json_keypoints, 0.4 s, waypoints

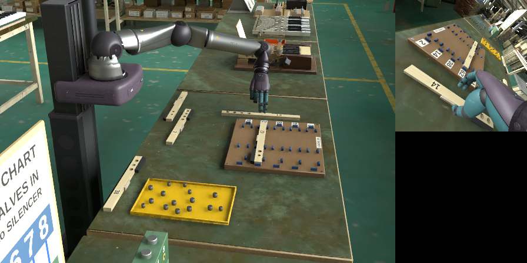R 617 250 865, 1 -1 -100, 3 -100 1, 45, tips 15 17 124, 23 77 125, 6 77 125, -10 40 66, -22 39 59. Base. Camera 697 -1621 1621, -17 89 -42, 98 18 0
{"arm": {"points": [615.9, 251.0, 984.5, 615.8, 282.6, 864.2, 617.9, 217.6, 864.8], "thumb": [14.7, 17.1, 124.4], "index": [23.4, 77.0, 125.4], "middle": [5.9, 77.2, 125.1], "ring": [-9.8, 40.1, 65.9], "little": [-21.7, 38.7, 59.4]}, "base": [0.0, 0.0, 0.000]}

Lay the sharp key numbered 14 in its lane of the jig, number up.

{"arm": {"points": [616.1, 252.1, 972.5, 616.5, 284.7, 852.4, 616.9, 219.3, 852.5], "thumb": [14.6, 17.2, 124.4], "index": [23.4, 77.1, 125.3], "middle": [5.8, 77.8, 125.2], "ring": [-9.8, 40.7, 65.3], "little": [-21.4, 38.8, 59.0]}}
